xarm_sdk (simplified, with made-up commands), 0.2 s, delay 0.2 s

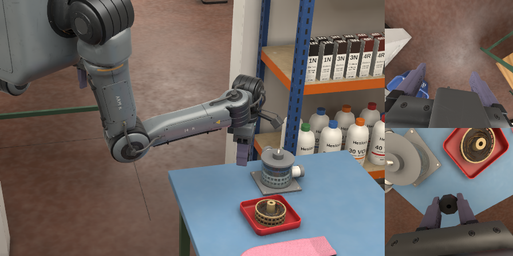R 438 -357 128, 0 0 -100, -91 -41 0, 34. L 515 312 110, 0 0 -100, 0 -100 0, 94. Base. Camera -739 -1063 975, 70 53 -49, 61 -79 2
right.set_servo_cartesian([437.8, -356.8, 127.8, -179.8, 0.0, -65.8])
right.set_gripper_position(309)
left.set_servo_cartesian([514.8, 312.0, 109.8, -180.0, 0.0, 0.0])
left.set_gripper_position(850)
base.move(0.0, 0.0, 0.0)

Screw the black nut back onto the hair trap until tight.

right.set_servo_cartesian([515.4, -386.3, 158.6, -180.1, 0.2, -22.9])
right.set_gripper_position(0)
left.set_servo_cartesian([515.1, 311.5, 109.8, -180.0, 0.0, 0.0])
base.move(-0.1, 0.0, 0.0)
